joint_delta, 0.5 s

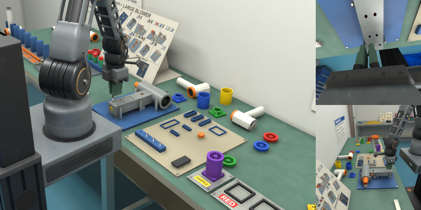R joints -25 22 131 0 27 31, 364 143 103, 0 0 -100, -11 -99 0, 8. Torso joints 538. Base. Camera -519 -899 787, 64 60 -48, 70 -72 4

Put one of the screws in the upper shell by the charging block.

R500511500500489500499
